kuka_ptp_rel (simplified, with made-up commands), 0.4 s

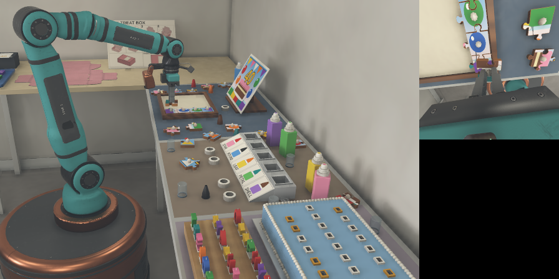R joints -3 -15 123 0 72 -159, 488 23 89, -1 -1 -100, -31 -95 1, 12. Base. Camera -400 -1533 710, 52 74 -41, 82 -57 2

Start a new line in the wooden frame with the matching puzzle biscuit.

PTP_REL {A1 -5.72, A2 3.26, A3 -0.56, A4 -0.42, A5 -2.91, A6 0.38}
GRIP(10.0)
